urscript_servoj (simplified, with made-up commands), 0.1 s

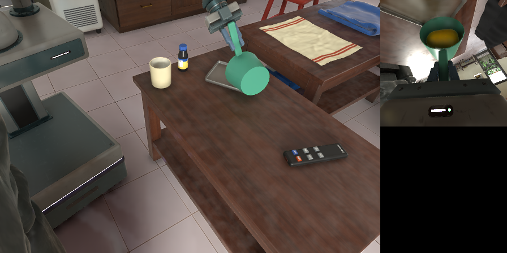R joints -94 78 -55 66 2 41 111, 470 581 645, 77 -11 -62, 39 86 34, 22. Torso joints 311. Camera 912 -100 1073, -48 51 -72, 71 70 3
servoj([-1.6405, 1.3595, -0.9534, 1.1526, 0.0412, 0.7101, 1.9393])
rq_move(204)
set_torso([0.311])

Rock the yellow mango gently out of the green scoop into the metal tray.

servoj([-1.6628, 1.3846, -0.9788, 1.1421, 0.0297, 0.7263, 1.9686])
rq_move(255)
